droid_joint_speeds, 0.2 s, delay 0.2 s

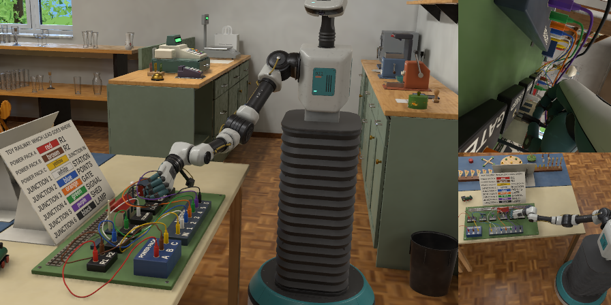R joints 42 22 49 16 -20 -72, 700 -530 823, 51 -73 -45, 82 58 0, 0, tips 18 35 106, 19 56 108, 7 45 62, -10 43 56, -22 42 51. Torso joints 294. Base. Camera 2238 28 1416, -95 -18 -26, -19 98 2

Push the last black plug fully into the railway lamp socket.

[-0.06, -0.01, 0.07, -0.06, -0.01, 0.08, 1.00, 0.000, 0.000, 0.000, 0.000, 0.000, 0.000, 0.000, 0.000, 0.000, 0.000, 0.000, 0.000, 0.000, 0.000, 0.000, 0.000, 0.000, 0.000, 0.00]
